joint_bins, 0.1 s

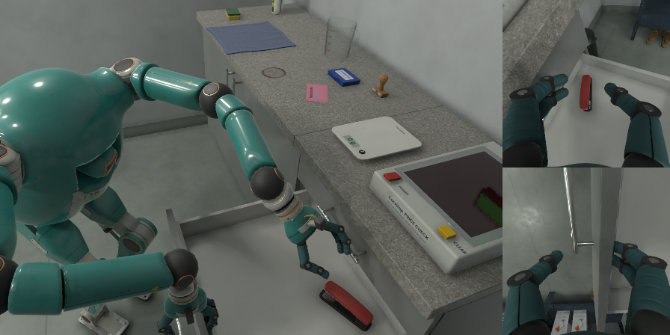R joints 116 69 -93 96 94 -70 7, 563 -226 88, 1 1 -100, 71 71 1, 69, tips 0 -44 146, 12 42 147, -12 42 147. L joints 132 25 -99 46 -110 50 -51, 821 -16 237, 74 -3 -67, -31 -90 -30, 54, tips 0 36 146, 12 -35 146, -12 -35 146. Torso joints 286. Camera 840 -555 927, -30 70 -65, 91 41 3

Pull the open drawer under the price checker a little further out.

131 130 130 128 130 124 127 129 128 128 128 128 130 128 128 130 128 128 128 128 127 128 128 127 110 128 128 128 128 128 128 128 128 128 128
